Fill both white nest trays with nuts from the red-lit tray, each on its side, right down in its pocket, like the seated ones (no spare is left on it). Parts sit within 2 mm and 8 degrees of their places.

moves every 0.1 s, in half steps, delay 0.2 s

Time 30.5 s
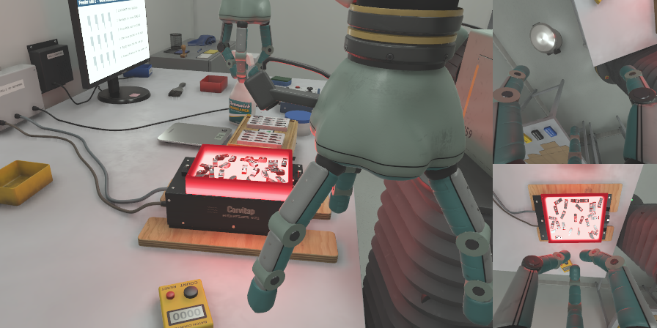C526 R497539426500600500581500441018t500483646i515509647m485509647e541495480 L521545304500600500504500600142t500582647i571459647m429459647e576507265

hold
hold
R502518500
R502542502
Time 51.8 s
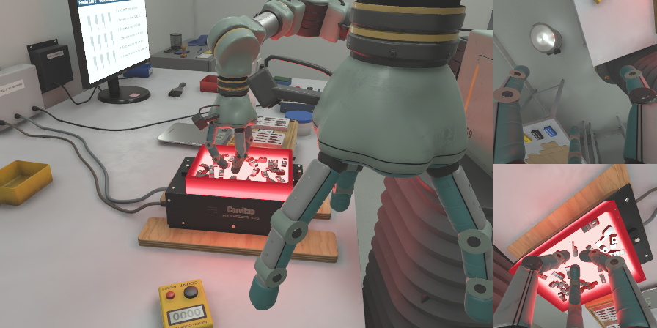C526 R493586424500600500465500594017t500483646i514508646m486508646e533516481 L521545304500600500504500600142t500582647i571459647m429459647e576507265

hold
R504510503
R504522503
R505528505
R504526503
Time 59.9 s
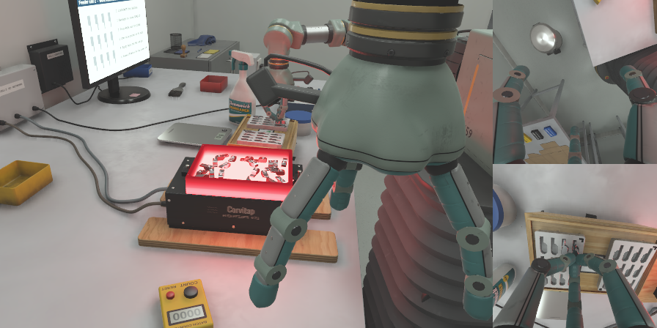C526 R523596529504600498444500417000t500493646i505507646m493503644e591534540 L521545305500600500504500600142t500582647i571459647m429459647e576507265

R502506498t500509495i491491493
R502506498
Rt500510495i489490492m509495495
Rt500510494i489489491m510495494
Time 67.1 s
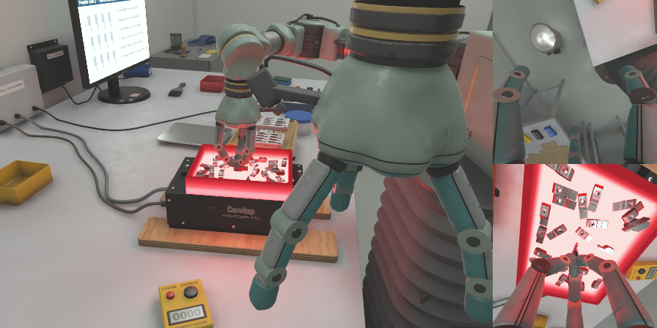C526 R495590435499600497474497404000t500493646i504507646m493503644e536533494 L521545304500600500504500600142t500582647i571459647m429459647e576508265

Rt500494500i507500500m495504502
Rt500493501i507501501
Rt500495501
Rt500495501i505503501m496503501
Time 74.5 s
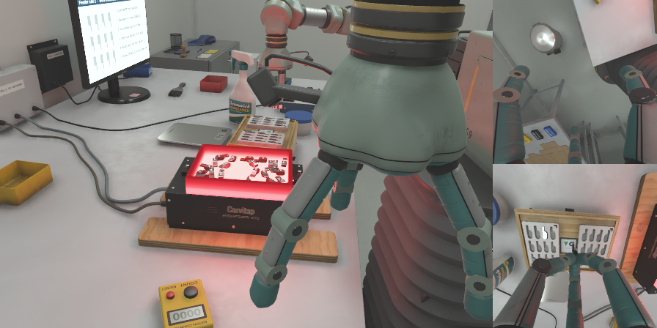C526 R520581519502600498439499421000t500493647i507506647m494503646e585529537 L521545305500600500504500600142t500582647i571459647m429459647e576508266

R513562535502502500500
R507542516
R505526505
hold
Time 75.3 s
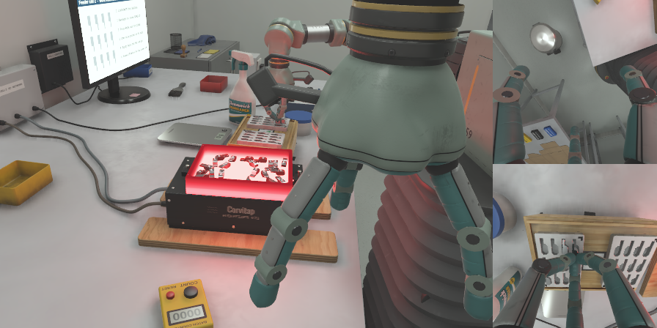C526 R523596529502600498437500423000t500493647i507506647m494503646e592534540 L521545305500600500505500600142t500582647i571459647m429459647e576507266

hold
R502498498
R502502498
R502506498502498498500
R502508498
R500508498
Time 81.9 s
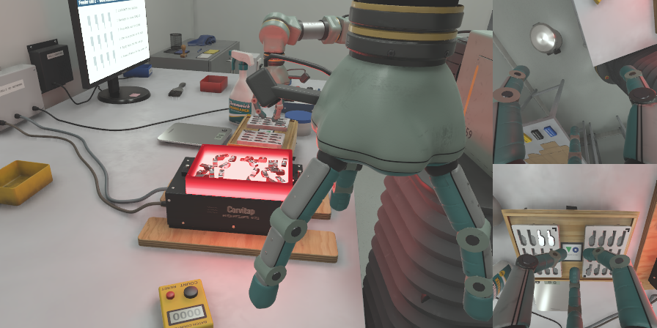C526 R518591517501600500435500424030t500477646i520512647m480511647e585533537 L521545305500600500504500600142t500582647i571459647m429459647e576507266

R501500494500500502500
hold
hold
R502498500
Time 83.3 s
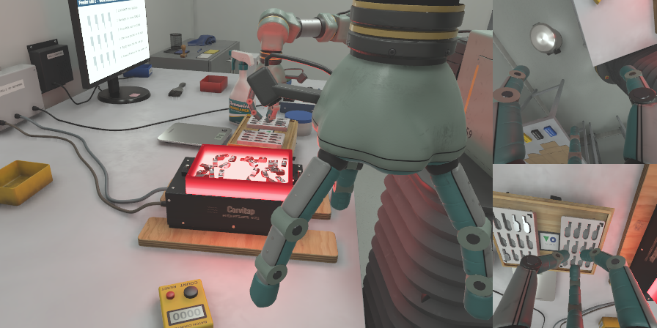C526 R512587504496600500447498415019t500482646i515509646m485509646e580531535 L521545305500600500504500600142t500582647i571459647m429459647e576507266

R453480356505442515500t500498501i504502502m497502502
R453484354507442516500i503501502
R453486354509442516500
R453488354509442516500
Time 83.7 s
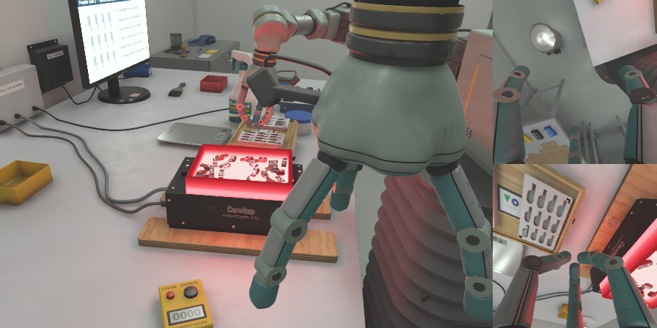C526 R504584481487599501476498403013t500484645i512507645m488507645e567528528 L521545305500600500504500600142t500582647i571459647m429459647e576507265

R451490354511442516500
R451492356511442516500
R453494356513442517500
R456496369513448517500e432484399
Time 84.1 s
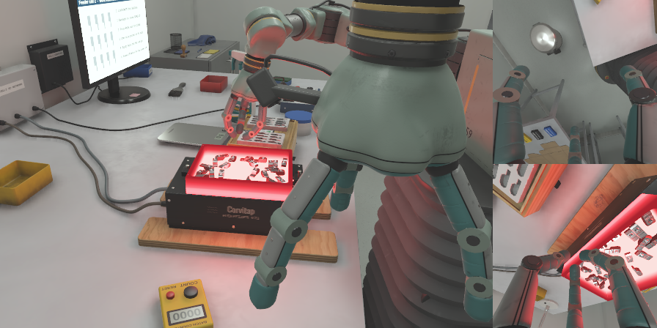C526 R495582457479598501509503400018t500483646i515508647m485508646e552526515 L521545304500600500504500600142t500582647i571459647m429459647e576507265

R463498385511454514500
R471500411510464512500
R479504433509472508500
R488504459505482505500
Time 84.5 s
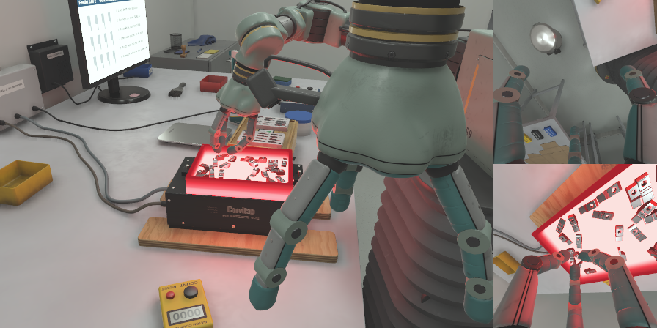C526 R487582436471596501536512408018t500483646i515508647m485508646e540523499 L521545304500600500504500600142t500582647i571459647m429459647e576507265

R494506476
hold
hold
R502498500
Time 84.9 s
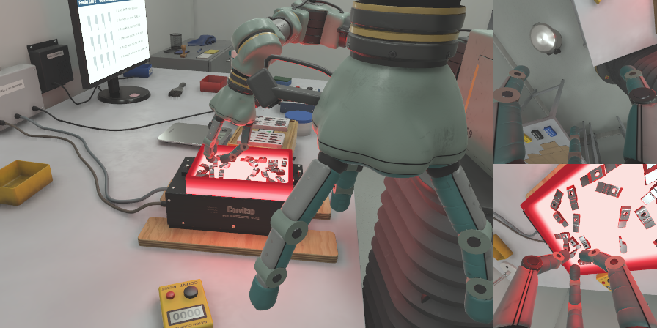C526 R484583429468595501545516412018t500483646i515508647m485508646e536523491 L521545304500600500504500600142t500582647i571459647m429459647e576507265

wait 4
R501498504
hold
hold
hold
R504518503500502500500
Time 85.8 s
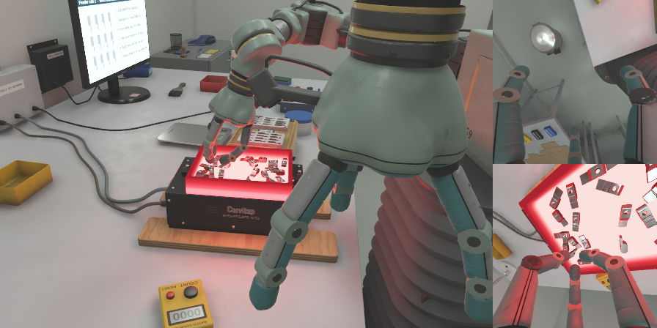C526 R484583429468595501545516412018t500483646i515508647m485508646e536523491 L521545304500600500504500600142t500582647i571459647m429459647e576507265

R502536502500504500500
R502544500
R502534500
R506520501
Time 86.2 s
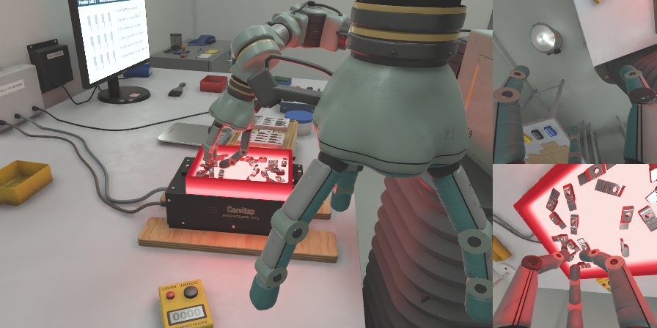C526 R484587429468595501544516412018t500483646i515508647m485508646e536525491 L521545304500600500504500600142t500582647i571459647m429459647e576507265

R510506502500500502500
R514504503i502502501
R514502501
R516502501i504503502
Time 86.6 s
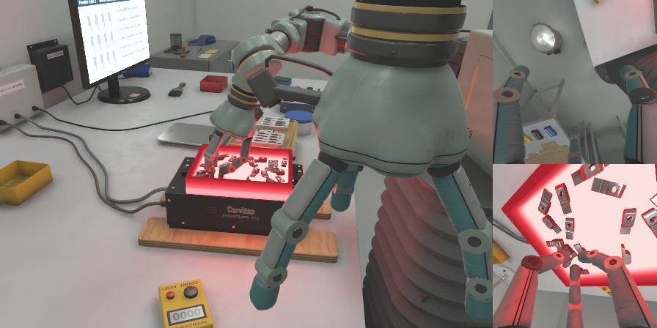C526 R485590429467595501544516411016t500483646i512507645m485508646e535527491 L521545304500600500504500600142t500582647i571459647m429459647e576507265

R516500501i505503503
R516500503i506504503
R516500503i507504504
R516496503i508505504
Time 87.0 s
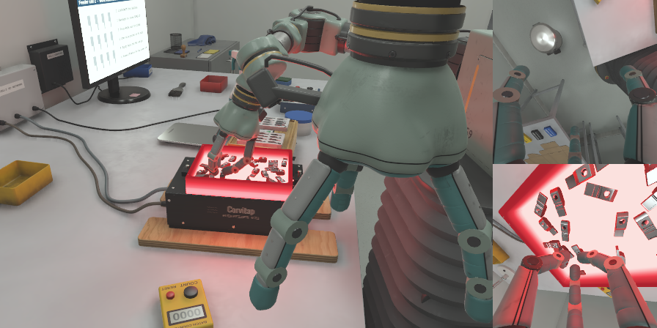C526 R487590429467594501544516411015t500483646i511506645m485508646e535527492 L521545304500600500504500600142t500582647i571459647m429459647e576507265

R516492501
R514482501i509505504
R512470502i505503502
R506454501501496496500i498499499
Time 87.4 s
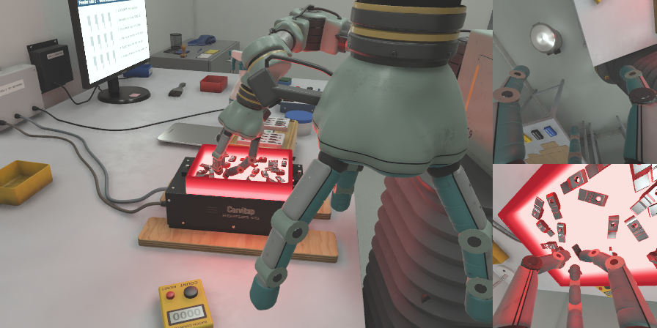C526 R489590429467595501544516411019t500483646i517510648m485508646e536527492 L521545304500600500504500600142t500582647i571459647m429459647e576507265

R504448503502492490500i496497498
R500454502506478479500
R496462501509464467500
R494482501508456461500
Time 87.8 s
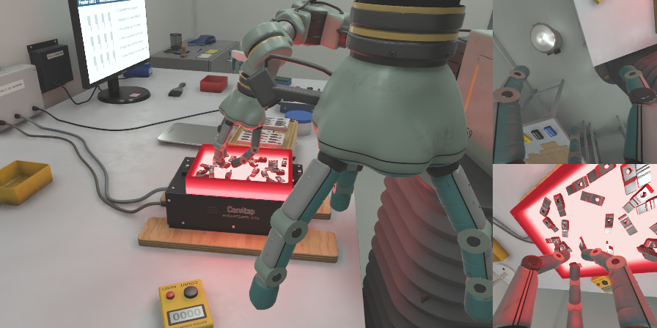C526 R489584429470595501546515413019t500483646i516510647m485508646e536523492 L521545304500600500505500600142t500582647i571459647m429459647e576507265

R494498499504456458500i499500500
R496516499501462465500
R498524500501472476500
R500524502501482486500
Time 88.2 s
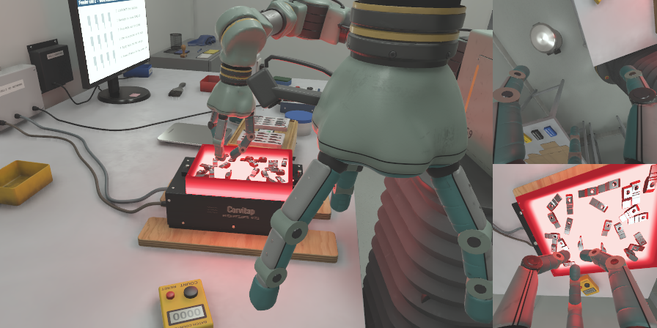C526 R489581428491600500567506426018t500483646i515509647m485508646e535519487 L521545304500600500504500600142t500582647i571459647m429459647e576507265

R502516502
hold
hold
hold
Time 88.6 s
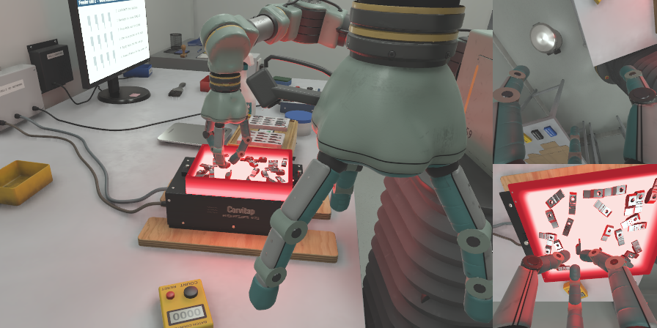C526 R489585428500600500575500434018t500483646i515509647m485508646e533521483 L521545304500600500505500600142t500582647i571459647m429459647e576507265

R508504500500496500500
R515512499500492500500
R515516499
R510518500
R504518501
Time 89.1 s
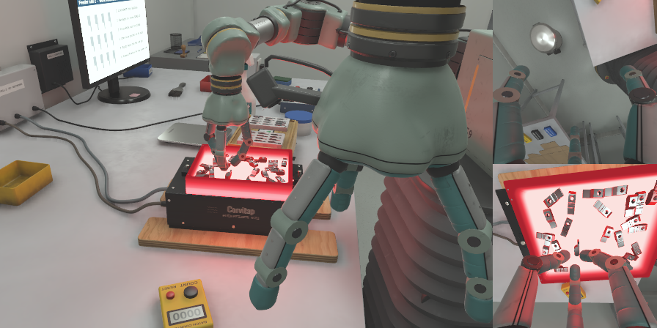C526 R490587428500600500577500436018t500483646i515509647m485508646e533521483 L521545304500600500504500600142t500582647i571459647m429459647e576507265

R502520502
R502516502
Rt500504500i496497500m503498500
Ri495497500m504498500
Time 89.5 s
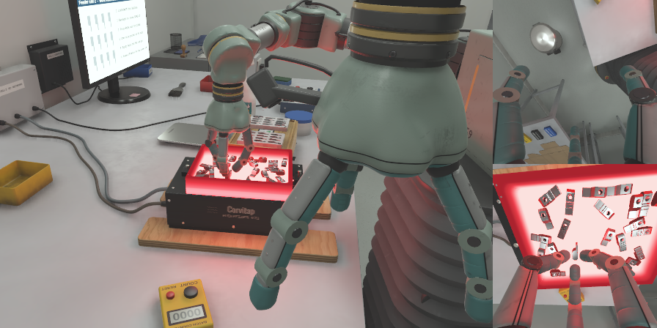C526 R490590428500600500577500437018t500483646i515509647m485508646e533523484 L521545304500600500504500600142t500582647i571459647m429459647e576507265

R504500503t500505500m504498500
Rt500505500i495497499m504498500
Rt500504500i495497500m504497500
Rt500505500i495497500m504497500
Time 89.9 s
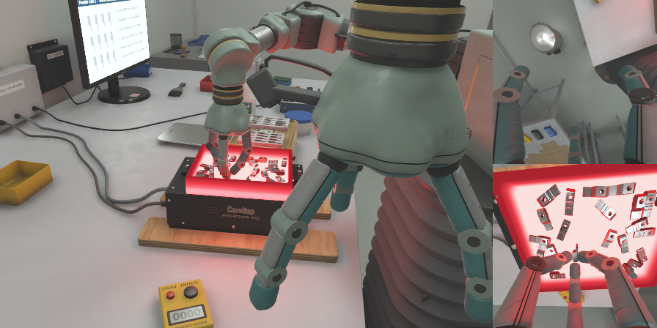C526 R490591428500600500577500436009t500487646i511506647m489507646e533524484 L521545304500600500504500600142t500582647i571459647m429459647e576507265

Rt500505500i495497500m504497500
Rt500505500m505498500
Rt500502498i496498497m503499498
Rt500506496i491495494m508496495
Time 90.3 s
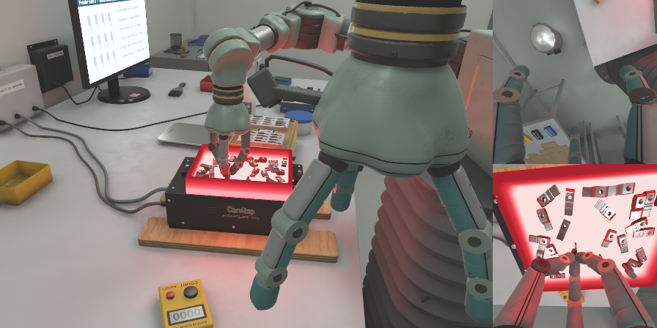C526 R490591428500600500577500436001t500492647i507504648m492504647e533524484 L521545304500600500504500600142t500582647i571459647m429459647e576507265

Rt500510494i486492490m513493491
Rt500511494i485491490m514492491
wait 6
R502498500
R502492500
R502482500
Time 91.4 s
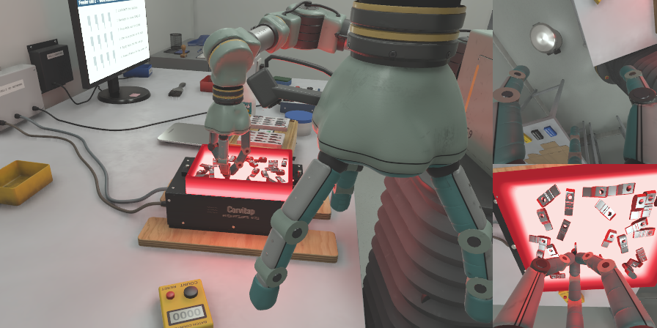C526 R490591428500600500577500436001t500492647i507504647m492504647e533524484 L521545304500600500504500600142t500582647i571459647m429459647e576507265

R502470502
R504460503
R504462503
R504468503
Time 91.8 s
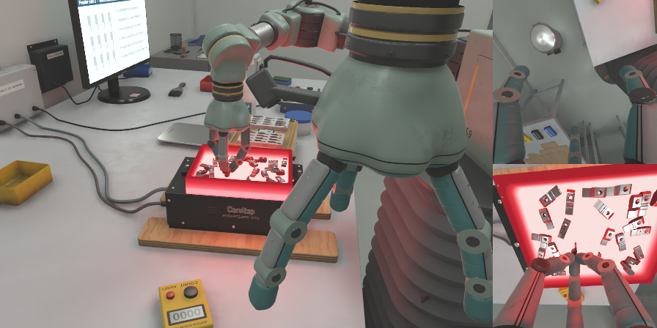C526 R490588428500600500577500436001t500492647i506505647m492504647e533523484 L521545304500600500504500600142t500582647i571459647m429459647e576507265

R502478502
R502484502
hold
hold
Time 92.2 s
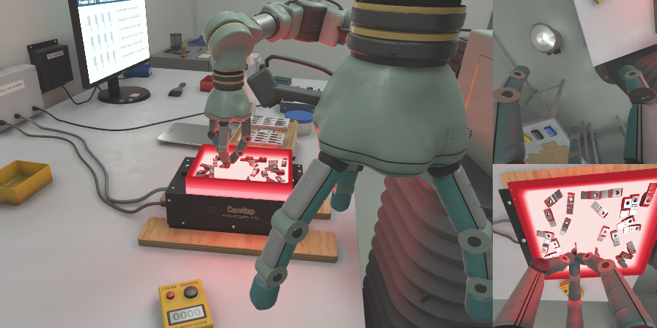C526 R490584428500600500577500436001t500492647i506505647m492504647e533520484 L521545304500600500504500600142t500582647i571459647m429459647e576507265

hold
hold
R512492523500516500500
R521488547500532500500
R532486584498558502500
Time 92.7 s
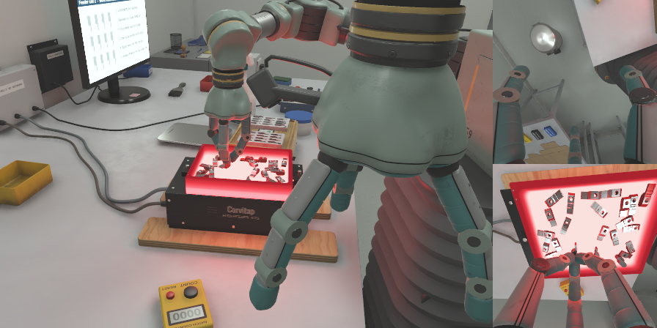C526 R490583428500600500577500436001t500492647i506505647m492504647e534519484 L521545304500600500504500600142t500582647i571459647m429459647e576507265

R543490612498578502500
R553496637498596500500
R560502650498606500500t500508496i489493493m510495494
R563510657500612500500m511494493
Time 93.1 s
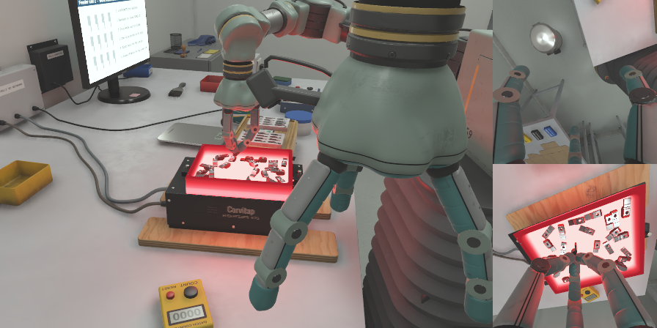C526 R495581441499600500552500415001t500492647i506505647m492504647e538519495 L521545304500600500505500600142t500582647i571459647m429459647e576507265

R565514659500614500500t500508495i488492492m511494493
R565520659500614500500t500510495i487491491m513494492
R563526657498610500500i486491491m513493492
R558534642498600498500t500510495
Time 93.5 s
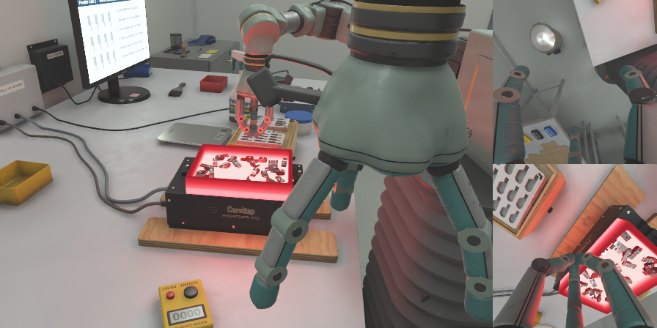C526 R505583466499600499493499400000t500493646i505504647m493503646e553523515 L521545304500600500504500600142t500582647i571459647m429459647e576507265

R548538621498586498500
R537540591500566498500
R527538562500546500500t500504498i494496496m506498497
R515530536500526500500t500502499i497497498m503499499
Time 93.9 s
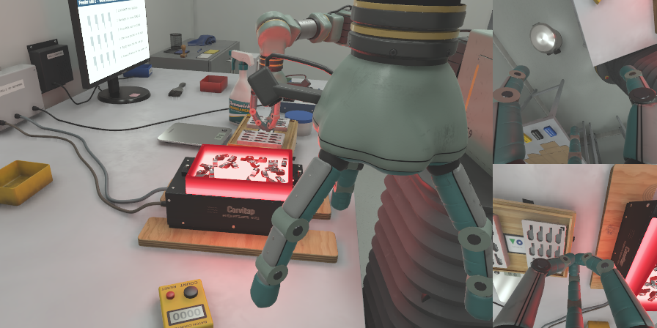C526 R514589489499600499441498419000t500493646i505504647m493503646e570530530 L521545305500600500504500600142t500582647i571459647m429459647e576507265

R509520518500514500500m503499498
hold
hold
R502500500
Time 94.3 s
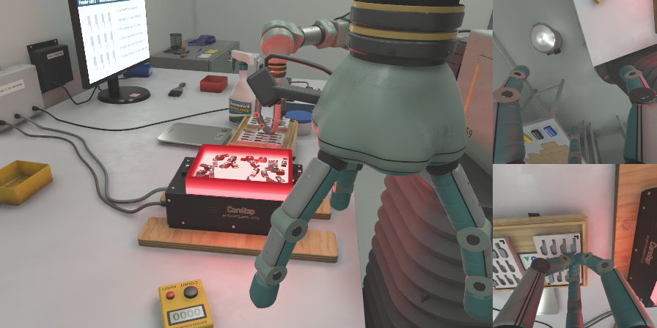C526 R517594495499600499429498429000t500492647i506504647m493503646e577533534 L521545305500600500504500600142t500582647i571459647m429459647e576507265

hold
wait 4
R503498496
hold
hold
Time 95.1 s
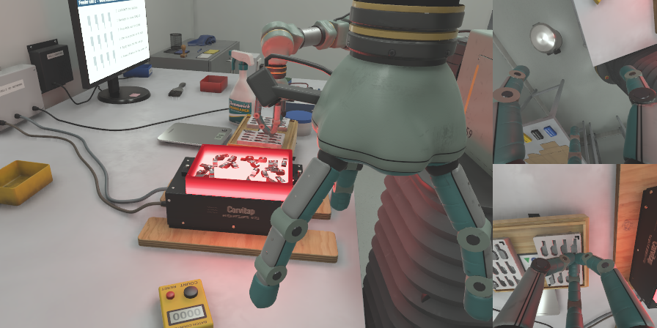C526 R517595495499600499429499430000t500492647i506504647m492503646e577534534 L521545305500600500505500600142t500582647i571459647m429459647e576507265

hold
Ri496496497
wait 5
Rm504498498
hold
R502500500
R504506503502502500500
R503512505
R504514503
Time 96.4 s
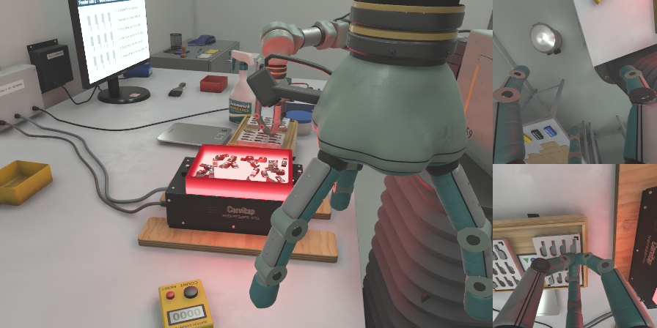C526 R517595495499600499429499430000t500492647i506504647m493503646e577534534 L521545305500600500504500600142t500582647i571459647m429459647e576507265

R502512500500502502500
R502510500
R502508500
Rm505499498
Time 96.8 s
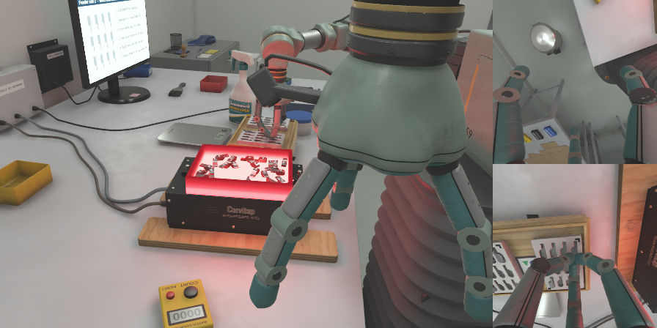C526 R517597495499600500428499431000t500492647i506504647m493503646e577535534 L521545305500600500504500600142t500582647i571459647m429459647e576507265

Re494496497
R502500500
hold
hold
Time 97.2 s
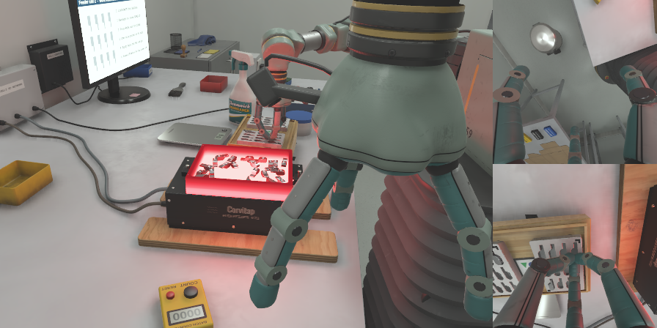C526 R517598495498600499428498431000t500492647i506504647m493503646e577535534 L521545305500600500504500600142t500582647i571459647m429459647e576507265

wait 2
Rm504499498
Rt500499499i500499498m501500499
Rt500495500i505502500m497503500
Rt500494500i507503500m495504500
Ri505503501m496503501
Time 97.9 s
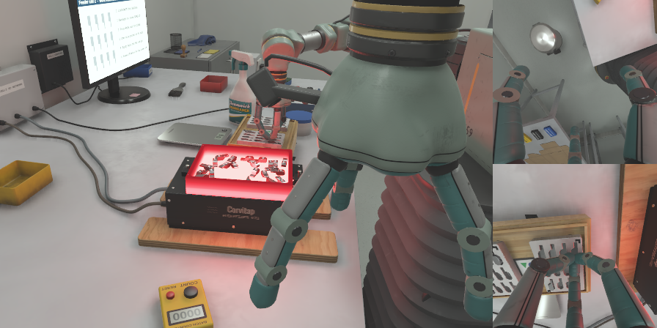C526 R517599495498600499428498431001t500491646i506504646m492504646e577535534 L521545305500600500504500600142t500582647i571459647m429459647e576507265

Ri503502500
R502496498t500497500i504502500m496502500
R502492498t500497500i503502500m497502500
R502486498
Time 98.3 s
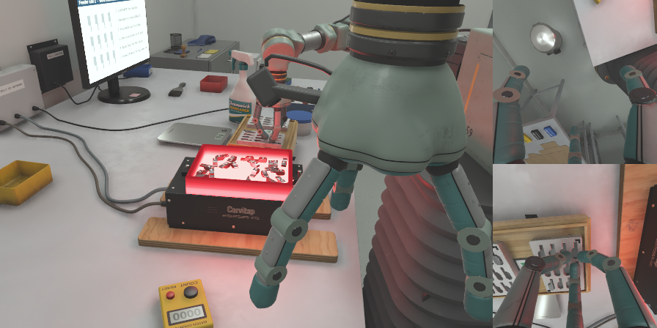C526 R517598495498600499428498431011t500486646i512507647m488507647e577535534 L521545305500600500504500600142t500582647i571459647m429459647e576507265

R502476500
R497460483503490496500
R490438447508468491500
R480428404511442484500
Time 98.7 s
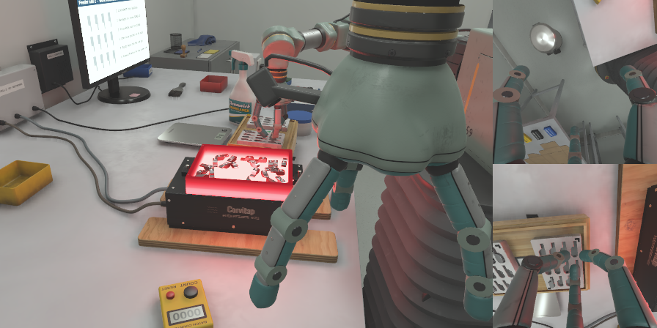C526 R517596495498600499428498431017t500483646i515508647m486508647e577534534 L521545305500600500504500600142t500582647i571459647m429459647e576507265

R472434370514422478500
R470448351515412474500
R468462343514408470500e363438355
R471474346510410467500e376444343
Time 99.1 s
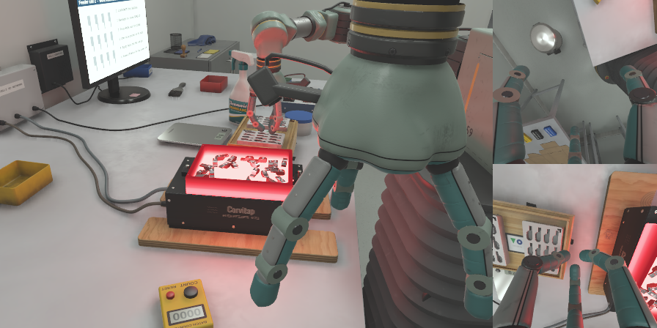C526 R513586480506600506454508412018t500483646i515508647m486508647e565527526 L521545305500600500504500600142t500582647i571459647m429459647e576507265

R474484360506418469500
R478492382503430472500
R483498409502446478500
R488504435501460484500
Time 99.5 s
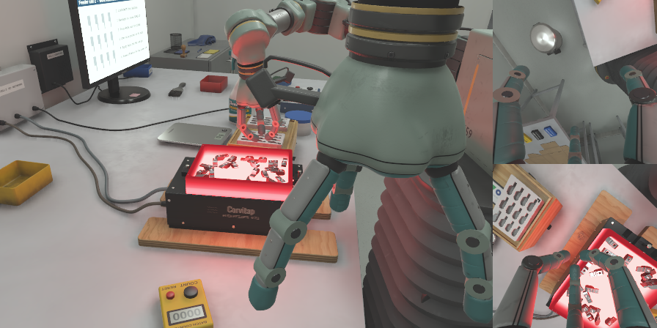C526 R508582456518597518503518402018t500483646i515508647m486509647e544518503 L521545304500600500505500600142t500582647i571459647m429459647e576507265

R495506462500476490500
R498506481499488494500
hold
hold
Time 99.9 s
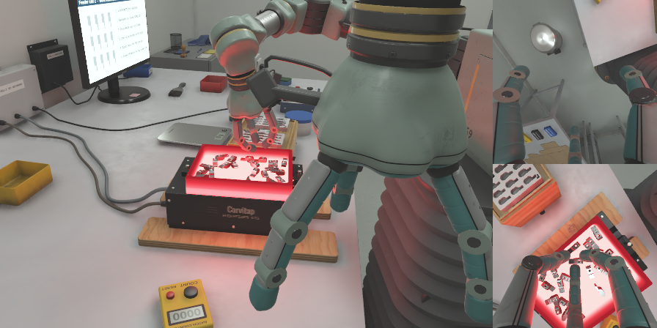C526 R506583446523595523526517405018t500483646i515508647m486509647e536516488 L521545304500600500504500600142t500582647i571459647m429459647e576507265

hold
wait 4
R503498505
hold
hold
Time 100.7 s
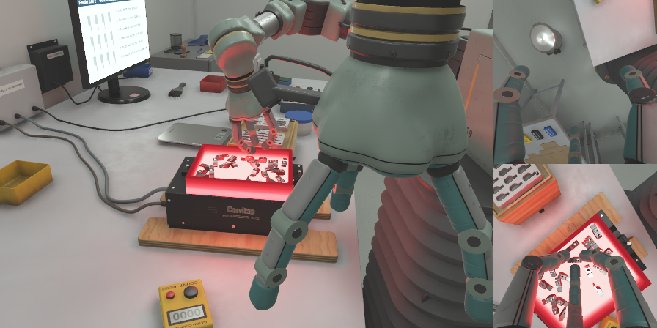C526 R506584445523594523527516405018t500483646i515508647m486509647e535516486 L521545304500600500504500600142t500582647i571459647m429459647e576507265

hold
hold
R502518502
R502536502
R502544502
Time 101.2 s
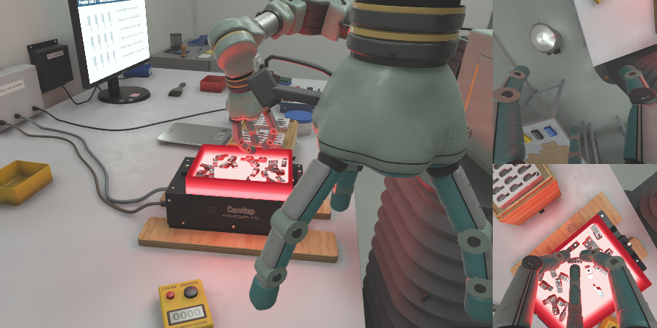C526 R506584445523594523527516405018t500483646i515508647m486509647e535516487 L521545304500600500504500600142t500582647i571459647m429459647e576507265

R502534502
R500520500
R499508496
R497504493m498501501
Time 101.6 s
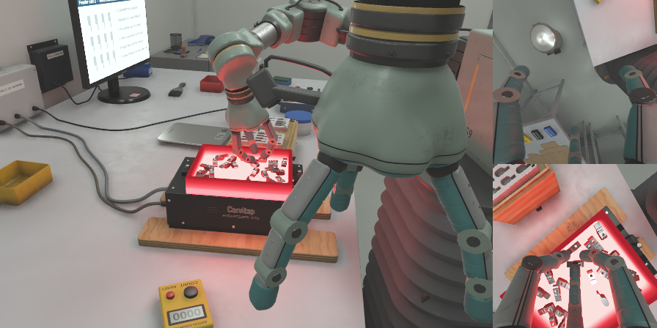C526 R505590446523594523527516405017t500483646i515508647m487508646e535520487 L521545304500600500504500600142t500582647i571459647m429459647e576507265

R495502493m496502502
R493502493
R493500493m494503503
R493500493m493504503
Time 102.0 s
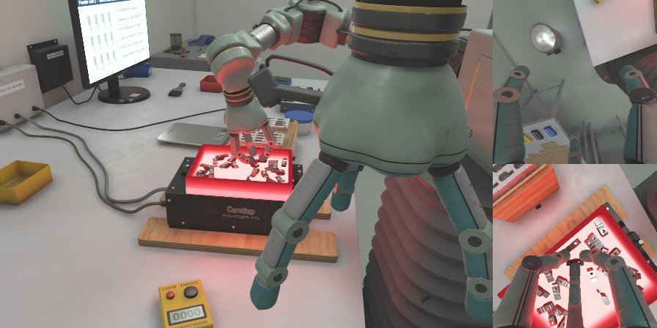C526 R504590444523595523527516405015t500483646i515508647m489506645e534521486 L521545304500600500504500600142t500582647i571459647m429459647e576507265

R495500493m493504504
R495498493m492505504
R495492493m492505504
R495482495m497502501
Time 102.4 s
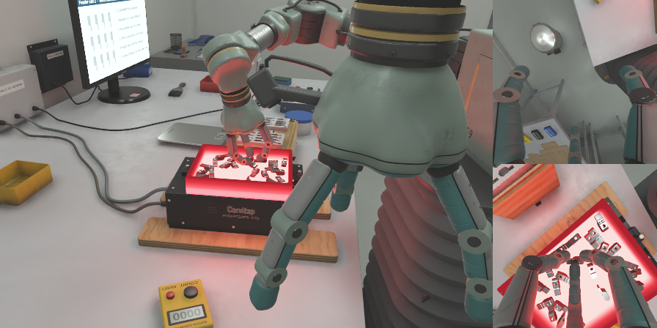C526 R503590443523595523527516405016t500483646i515508647m487507645e533521484 L521545304500600500504500600142t500582647i571459647m429459647e576507265

R497466495498498500500m502499499
R498458498494486499500m504498498
R502454500490474498500
R504458503482452499500
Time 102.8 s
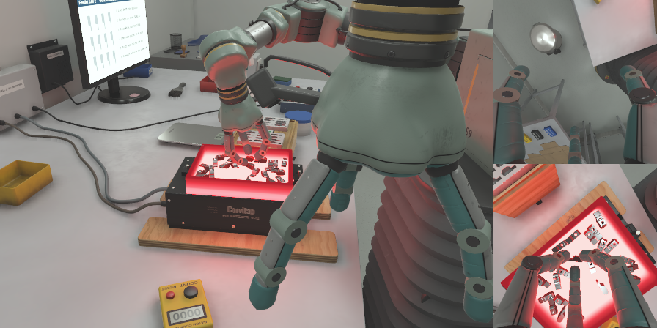C526 R502588442523595523528516405020t500483646i515508647m482510648e533519482 L521545304500600500505500600142t500582647i571459647m429459647e576507265

R506464503476432497500
R505474505470414496500
R505482505470404496500
R505490505470398498500
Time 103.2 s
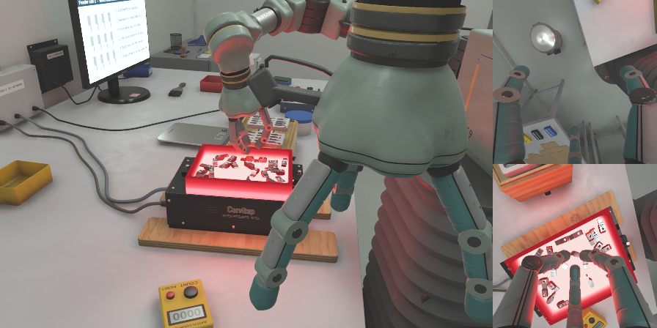C526 R502581442519596519553506416018t500483646i515508647m485509647e535515484 L521545304500600500504500600142t500582647i571459647m429459647e576507265

R506494503471394501500
R507502504473392503500
R507506504475394505500
R507510505478402508500
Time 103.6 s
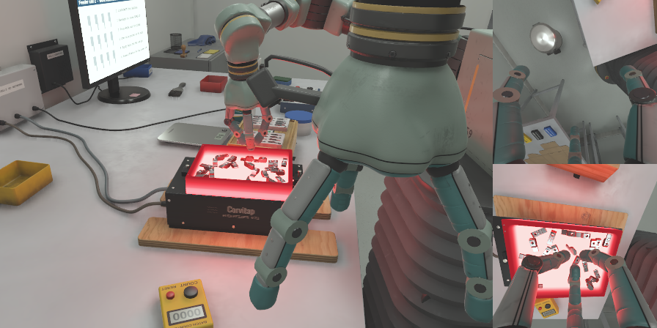C526 R502580442511599511591495458018t500483646i515508647m485509647e538513491 L521545304500600500505500600142t500582647i571459647m429459647e576507265

R505514505482414509500
R503516505486432508500
R504518503491448506500
R504516503495466505500
